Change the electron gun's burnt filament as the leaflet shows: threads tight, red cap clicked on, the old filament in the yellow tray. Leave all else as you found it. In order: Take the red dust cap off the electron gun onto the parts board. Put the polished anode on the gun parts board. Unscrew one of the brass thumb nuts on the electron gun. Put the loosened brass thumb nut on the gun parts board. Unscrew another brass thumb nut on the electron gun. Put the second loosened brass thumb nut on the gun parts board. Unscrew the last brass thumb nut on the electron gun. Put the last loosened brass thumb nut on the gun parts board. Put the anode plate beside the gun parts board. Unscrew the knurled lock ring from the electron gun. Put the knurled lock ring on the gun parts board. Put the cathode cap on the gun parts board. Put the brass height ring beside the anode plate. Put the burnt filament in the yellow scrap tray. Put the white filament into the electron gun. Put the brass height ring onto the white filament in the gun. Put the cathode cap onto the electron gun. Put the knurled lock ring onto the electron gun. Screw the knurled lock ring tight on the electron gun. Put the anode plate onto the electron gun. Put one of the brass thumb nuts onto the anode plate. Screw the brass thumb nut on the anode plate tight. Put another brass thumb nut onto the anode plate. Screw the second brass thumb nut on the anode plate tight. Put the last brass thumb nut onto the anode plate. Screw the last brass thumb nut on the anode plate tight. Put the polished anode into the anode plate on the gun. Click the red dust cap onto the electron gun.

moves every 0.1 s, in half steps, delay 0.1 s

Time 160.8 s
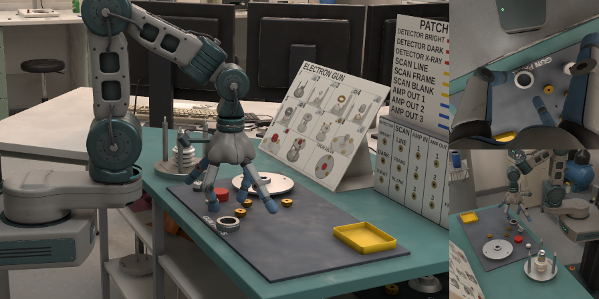C517 R501642608500600500569500572059t500461657i624500638m500539658r376500638e439540602

Rt500467505i481500514m500535504r519500514
Rt500457501i474500517m500545500r526500517
Rt500462496i476500513m500541496r524500513
Rt500476495
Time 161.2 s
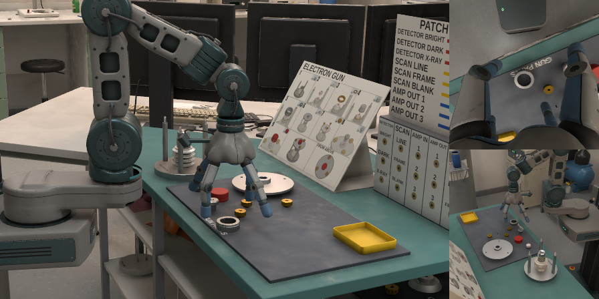C517 R501642608500600500569500572133t500423662i605500652m500575662r396500653e439540602

hold
hold
Ri499500501
R499498508500498500500t500512500i487500501m500489500r512500501
R495492519500492500500r513500500
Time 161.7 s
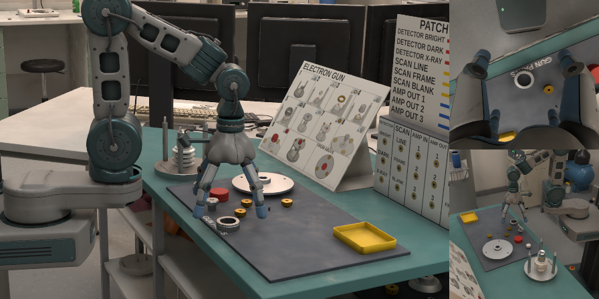C517 R501642608500600500569500572160t500406658i594500657m500593658r407500657e439540602

R490482537500490500500t500511500m500489500
R485474554500488500500t500510499i491500499m500490499r510500499
R480466572500488500500t500511499i490500499m500490499r511500499
R473458589500488500500t500511500i490500500m500490500r512500500
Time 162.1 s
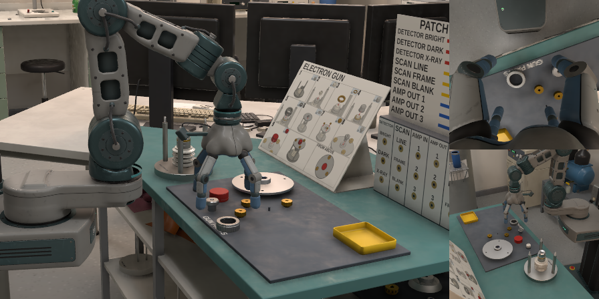C517 R499639616500600500564500577141t500420658i580500658m500580658r420500658e436541604

R471450601500490500500t500512500i489500500m500489500r512500500
R470448607500490500500t500512500i488500500m500488500r513500500
R470448611502488502500t500512500i489500500m500489500r512500500
R470448611502488502500t500512500i489500500m500489500r512500500
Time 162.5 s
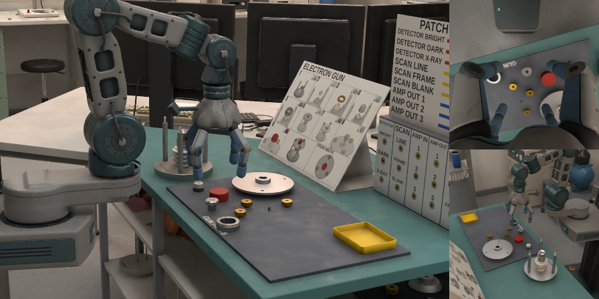C517 R493629636501600499558500581113t500436658i567500658m500567658r435500657e430541608

R467452612502488500500t500512500i489500500m500488500r512500500
R467458614500488500500t500512500i488500500m500488500r512500500
R467468616500488502500t500512500i488500500m500488500r512500500
R468482618502488502500t500512500i488500500m500488500r512500500
